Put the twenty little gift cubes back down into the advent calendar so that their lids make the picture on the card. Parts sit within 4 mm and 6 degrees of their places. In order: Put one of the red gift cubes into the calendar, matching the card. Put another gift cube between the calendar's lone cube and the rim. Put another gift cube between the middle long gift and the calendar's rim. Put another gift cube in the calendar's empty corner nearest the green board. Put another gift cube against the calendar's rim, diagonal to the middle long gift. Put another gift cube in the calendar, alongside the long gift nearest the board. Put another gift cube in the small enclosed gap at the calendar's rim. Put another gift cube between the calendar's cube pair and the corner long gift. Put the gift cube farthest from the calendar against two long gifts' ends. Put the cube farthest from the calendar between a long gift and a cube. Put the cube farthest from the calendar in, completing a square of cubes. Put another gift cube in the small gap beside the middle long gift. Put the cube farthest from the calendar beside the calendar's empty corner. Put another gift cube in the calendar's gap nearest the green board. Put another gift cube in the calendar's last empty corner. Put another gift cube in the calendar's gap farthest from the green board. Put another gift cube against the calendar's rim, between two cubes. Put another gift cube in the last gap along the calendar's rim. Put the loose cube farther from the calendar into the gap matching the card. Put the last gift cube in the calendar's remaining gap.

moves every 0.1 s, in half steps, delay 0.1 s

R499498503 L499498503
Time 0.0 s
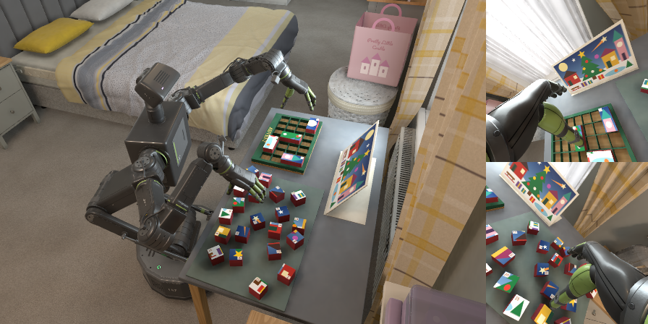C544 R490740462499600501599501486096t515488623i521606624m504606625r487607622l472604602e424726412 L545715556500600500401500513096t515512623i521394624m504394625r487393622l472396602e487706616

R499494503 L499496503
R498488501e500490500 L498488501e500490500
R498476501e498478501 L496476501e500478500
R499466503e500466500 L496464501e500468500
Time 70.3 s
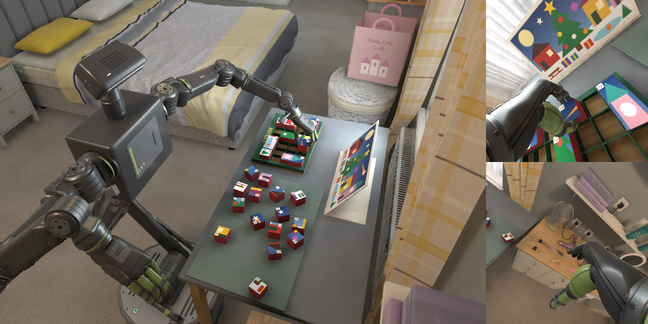C544 R434687352500600500593500463096t515488623i521606624m504606625r487607622l472604602e349680351 L557772569499600503407498537041t515482625i523426626m506426626r490457556l478458551e468691588

L497454499499500498500
L495468498498502494500
L494484500496502491500
L494496500494502491500
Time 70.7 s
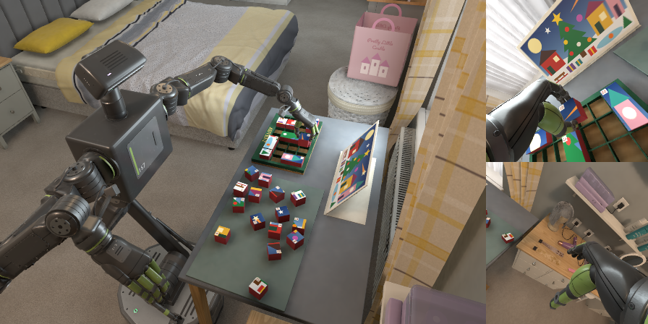C544 R434687352500600500593500463096t515488623i521606624m504606625r487607622l472604602e349680351 L557764568501600502407500537041t515482625i523426626m506426626r490457556l478458551e466688591

L494502500496502491500
L496504500497502493500
hold
hold
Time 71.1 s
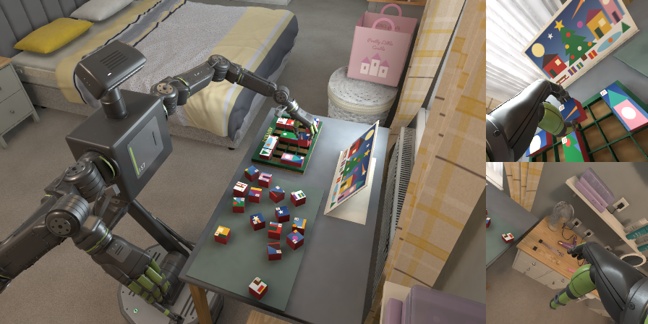C544 R434687352500600500593500463096t515488623i521606624m504606625r487607622l472604602e349680351 L556764568507600499408507539041t515482625i523426626m506426626r490457556l478458551e463688592

Lt500485497i500507499m500507498
hold
L500500500
L501512497506498498500
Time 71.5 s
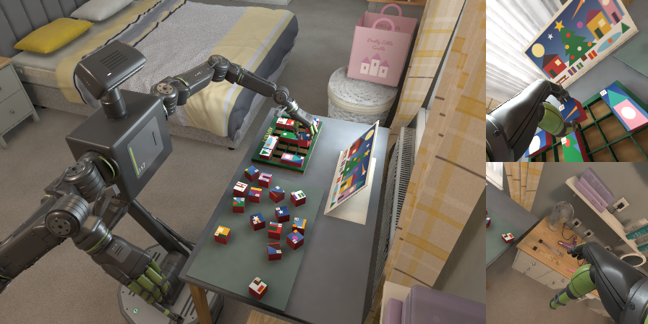C544 R434687352500600500593500463096t515488623i521606624m504606625r487607622l472604602e349680351 L556764568508600499408507539041t515482625i524426626m506426626r490457556l478458551e463688592

L503526497510498498500
L503530497508498499500
L500526500
L496520500
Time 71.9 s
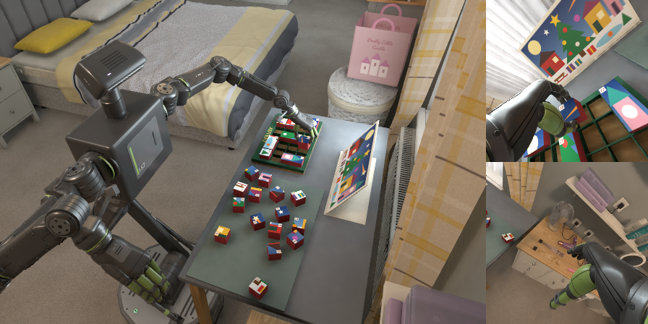C544 R434687352500600500593500463096t515488623i521606624m504606625r487607622l472604602e349680351 L557769568508600504408506538041t515482624i524426626m506426626r490457556l478458551e465690591

L493514498e507500497
L492508497e504496499
L495506498
L499508503498500507500
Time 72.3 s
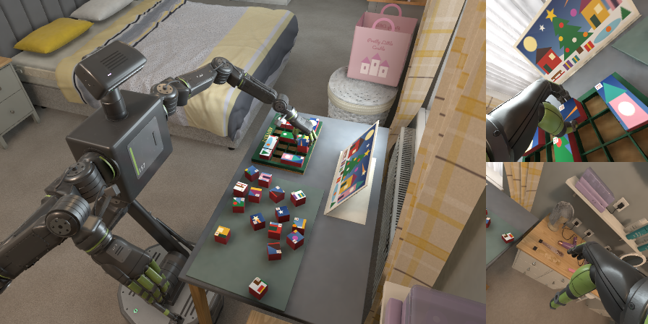C544 R434687352500600500593500463096t515488623i521606624m504606625r487607622l472604602e349680351 L556773568509600504408506538041t515482624i524426626m506426626r490457556l478458551e466690590

L505506502494500513500
L508502503493500516500
L508502503493500514500
hold
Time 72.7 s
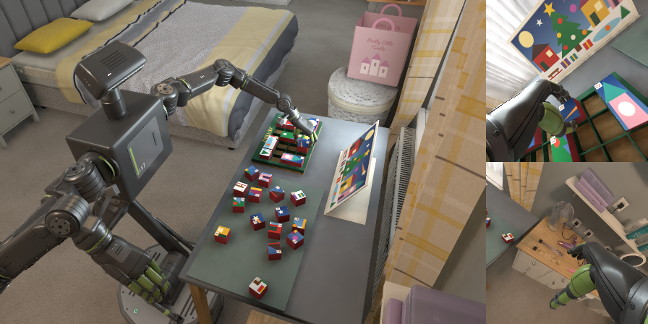C544 R434687352500600500593500463096t515488623i521606624m504606625r487607622l472604602e349680351 L557774568501600501407500537041t515482624i524426626m506426626r490457556l478458551e469692588

hold
hold
L498506501
L498514501
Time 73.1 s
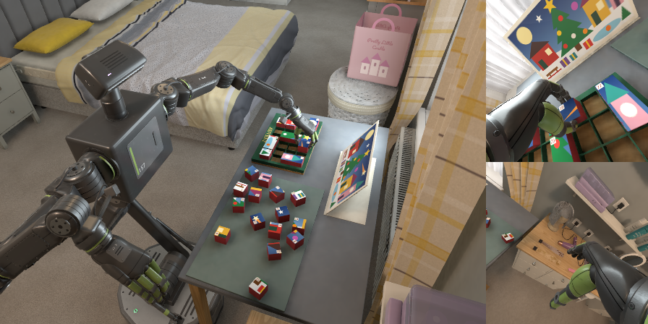C544 R434687352500600500593500463096t515488623i521606624m504606625r487607622l472604602e349680351 L557775568498600499407498537041t515482624i524426626m506426626r490457556l478458551e470693587

L499514498
L500506500t501489498i499505499m500505498
L500502500t500496500i500502500m500502500
Lt500501500i500499500m500499500
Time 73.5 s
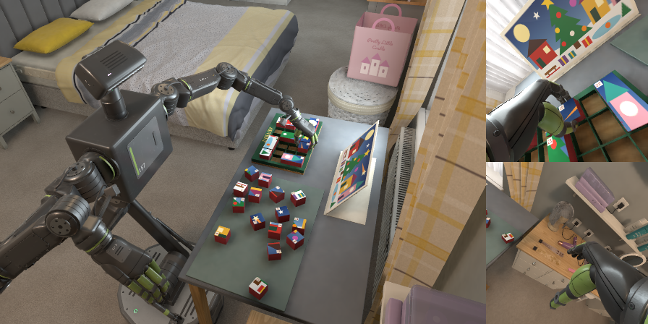C544 R434687352500600500593500463096t515488623i521606624m504606625r487607622l472604602e349680351 L557777568498600499407498537041t515483624i524427626m506427625r490457556l478458551e470694586

Lt500503500i500496500m500496500
Lt500503500i500495500m500495500
hold
Lt500501500i500497500r500501501l500501501
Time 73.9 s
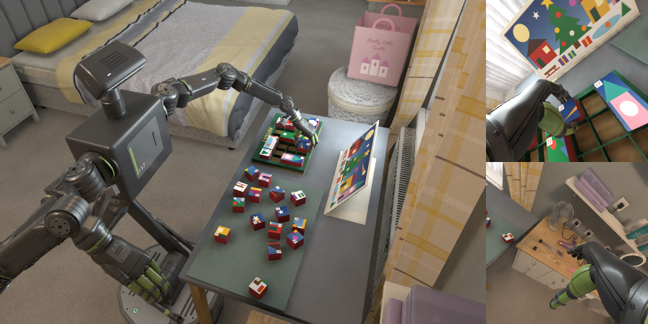C544 R434687352500600500593500463096t515488623i521606624m504606625r487607622l472604602e349680351 L557778568498600499407498537048t515486625i524423626m506423625r490457556l478458551e471694586

Lt500499500i500499500r500501502
L497492499t500502500i500497500m500497500r500502506l501502505
L497470499r500501504l501501503
L496448500500502500500r500501506l501501506
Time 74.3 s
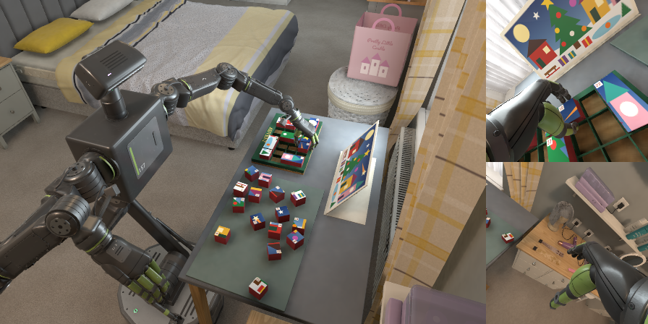C544 R434687352500600500593500463096t515488623i521606624m504606625r487607622l472604602e349680351 L557777568498600499407498537052t515487625i524420626m506420625r490459560l478460554e471694586

L487446488500508500500m500499500r500501505
L474458472500518500500r500501503l500501504
L455472447500532500500r500500502
L438482426499546498500
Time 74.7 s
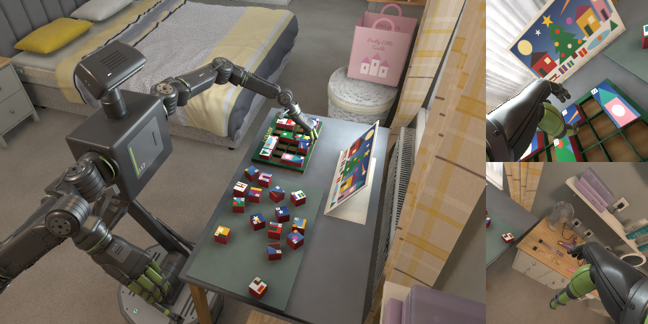C544 R434687352500600500593500463096t515488623i521606624m504606625r487607622l472604602e349680351 L554767564498600500411498546055t515488625i524418626m506418625r490460565l479461559e467690589

L423492408499556498500
L415496398497562499500
L411498395498564501500e495496504
L411498395500564500500e506496498
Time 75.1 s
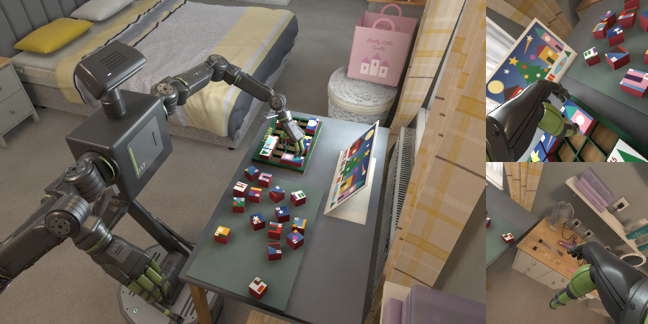C544 R434687352500600500593500463096t515488623i521606624m504606625r487607622l472604602e349680351 L537766544499600500438499578055t515488625i524418626m506418625r490460566l478461560e462688593

L412498393499566498500e510498494
L410500394498566501500
L410502394498566501500
L414504396500564500500
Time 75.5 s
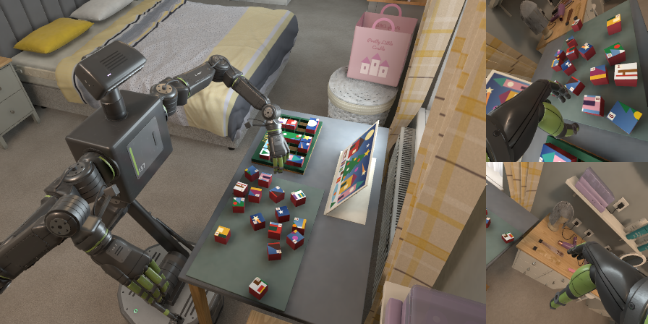C544 R434687352500600500593500463096t515488623i521606624m504606625r487607622l472604602e349680351 L518766522500600500481499598055t515488625i524418626m506418625r490460566l478461560e464688592

L422510406500558500500
L433512419500548500500
L451514442500536500500
L466512462500524500500
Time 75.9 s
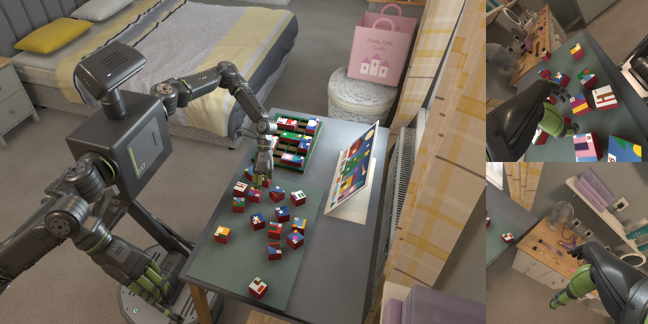C544 R434687352500600500593500463096t515488623i521606624m504606625r487607622l472604602e349680351 L503768503500600501521499598055t515488625i524418626m506418625r490460566l478461560e472692585

L483508483e514500486
L494502496498504501500
hold
hold
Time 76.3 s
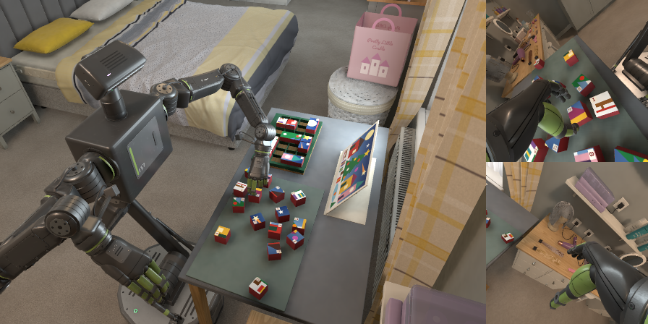C544 R434687352500600500593500463096t515488623i521606624m504606625r487607622l472604602e349680351 L500770499500600501529499596055t515488625i524418626m506418625r490460566l478461560e475693581

hold
hold
L499498503
hold
L499498503
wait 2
L498514501
L496528501
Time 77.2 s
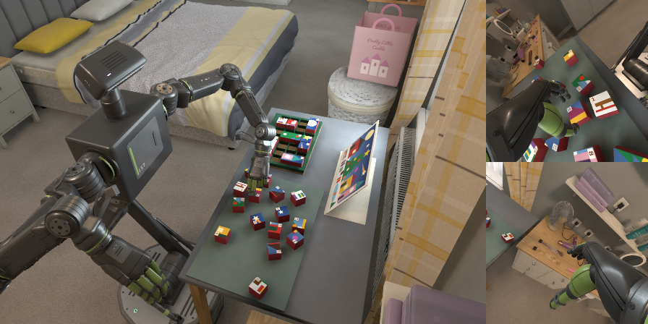C544 R434687352500600500593500463096t515488623i521606624m504606625r487607622l472604602e349680351 L500770500500600501529499596055t515488625i524418626m506418625r490460566l478461560e475693581

L496534501
L500530500t500495500i500505500m500505500
L498524501
L500514500t500495500i500505500m500505500
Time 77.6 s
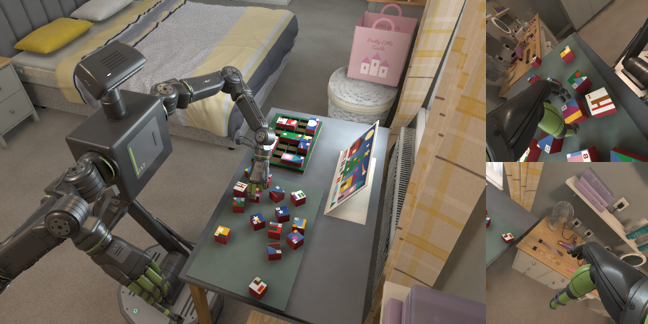C544 R434687352500600500593500463096t515488623i521606624m504606625r487607622l472604602e349680351 L499777500500600501529499596053t515487625i524420626m506420625r490460566l478461560e476696580

L498506501t500496500i500506500m500505500
Lt500496500i500506500m500505500
Lt500499500i500501500m500501500
Lt501494499i500503499m500502499r500500499l500500499
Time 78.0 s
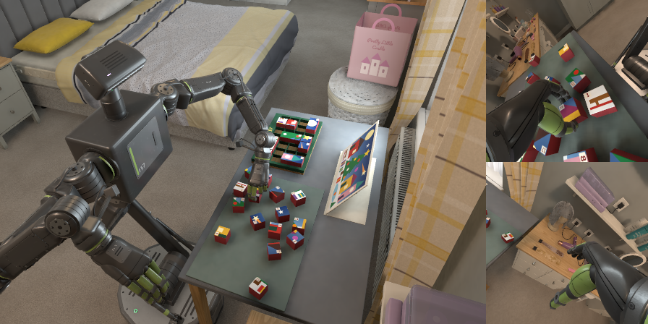C544 R434687352500600500593500463096t515488623i521606624m504606625r487607622l472604602e349680351 L499779499500600500529499596043t515483625i524426626m506425626r490460566l478461560e476697579

L499496503t501488498i499505499m500504499r500500497l501500497
L499484503t501485497i499507498m500507498
L500466500r500500497l501499497
L500450500t501485498i499509499m500508498r500500497l501499497
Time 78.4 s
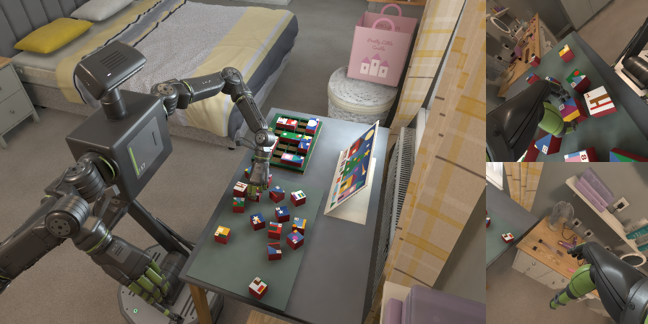C544 R434687352500600500593500463096t515488623i521606624m504606625r487607622l472604602e349680351 L499777500500600501529499596041t515482624i524426625m506426625r490460563l479461557e476696580

L500440504500498500500i499509499r500500497
L505444513500492500500r500500497l500500498
L515456526501484502500
L533470549499468503500t501484497r500499497l500500498
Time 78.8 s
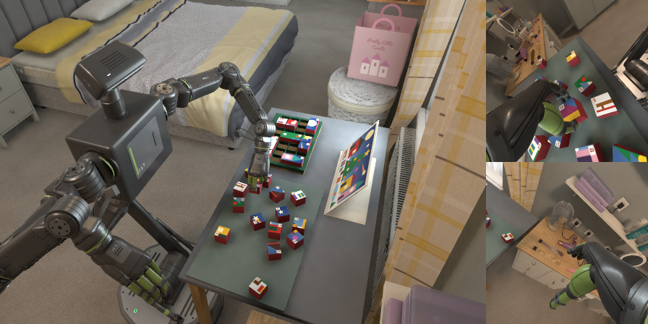C544 R434687352500600500593500463096t515488623i521606624m504606625r487607622l472604602e349680351 L500765501500600501525499597041t515482625i524426626m506426625r490460560l479460554e474692583

L547482570498454505500
L555490586498442505500
L560496592500438504500r499499499l500499499
L562500598502436506500
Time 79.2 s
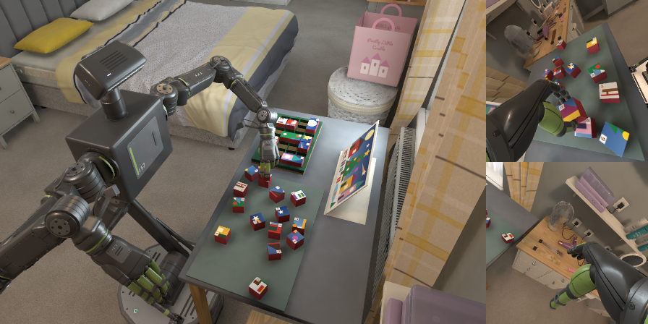C544 R434687352500600500593500463096t515488623i521606624m504606625r487607622l472604602e349680351 L511762516497600499489501599041t515482625i524426626m506426625r490459557l479460552e465689591

L564498595502436506500
L565498595502436506500r500499499l500499499
L564498595502436506500
L561500594502436506500
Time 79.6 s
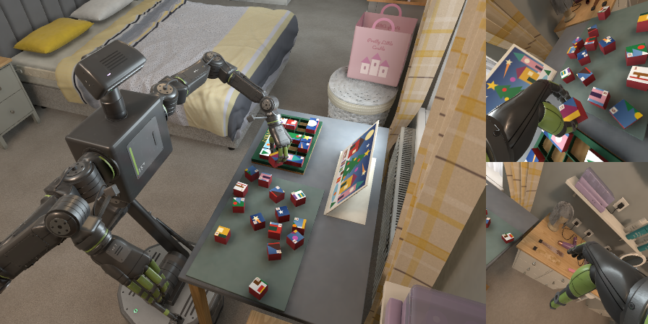C544 R434687352500600500593500463096t515488623i521606624m504606625r487607622l472604602e349680351 L525762537493600498445498583041t515482625i524426626m506426625r490458556l478459551e458686596

L561502594505436507500
L558504587505442507500
L550506573504452505500
L535508551503464503500
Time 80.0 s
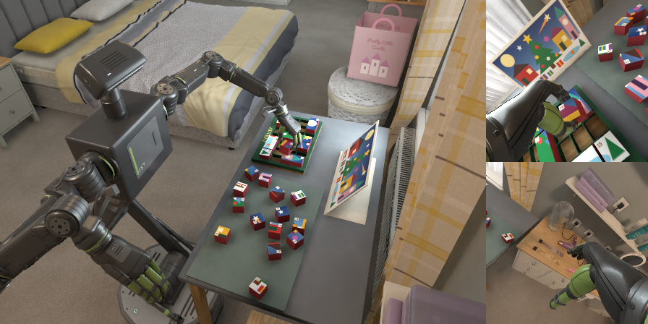C544 R434687352500600500593500463096t515488623i521606624m504606625r487607622l472604602e349680351 L537763556489599496414492551041t515482625i524426626m506426625r490457556l478458551e457686596

L524506533503476501500
L510502515503490501500
L501500504502496499500
hold
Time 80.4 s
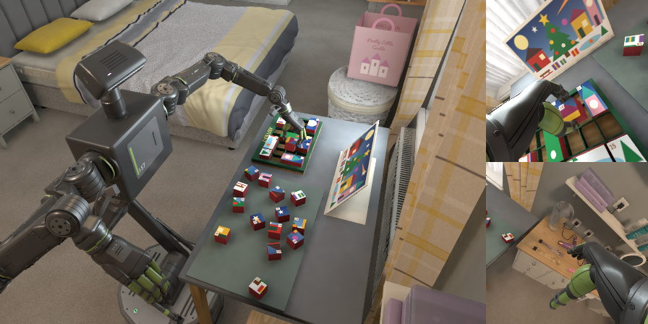C544 R434687352500600500593500463096t515488623i521606624m504606625r487607622l472604602e349680351 L542764562488599496408490537041t515482625i524426626m506426625r490457556l478458551e459687595

hold
hold
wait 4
L495512498
L493526498498500501500
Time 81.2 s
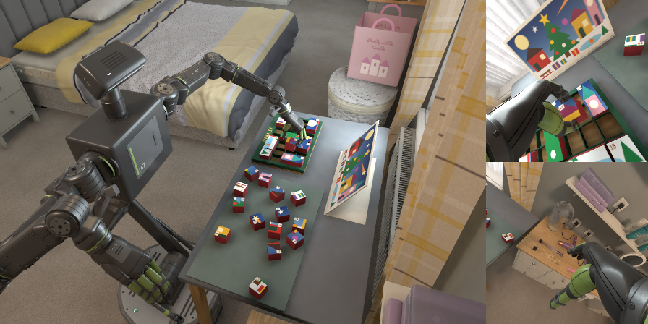C544 R434687352500600500593500463096t515488623i521606624m504606625r487607622l472604602e349680351 L542764562489599496408491537041t515482625i524426626m506426625r490457556l478458551e459687595

L495530498
L498526501
L502520499
L504514500
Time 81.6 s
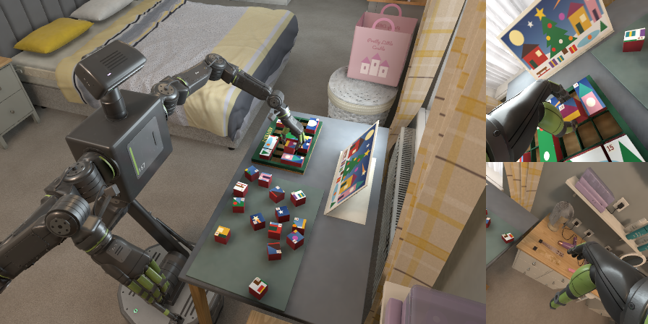C544 R434687352500600500593500463096t515488623i521606624m504606625r487607622l472604602e349680351 L541770562488599495408491537041t515482625i524426626m506426625r490457556l478458551e460688594

L505510502
L503508503501500497500
L498506501503500492500
L493504498506500487500
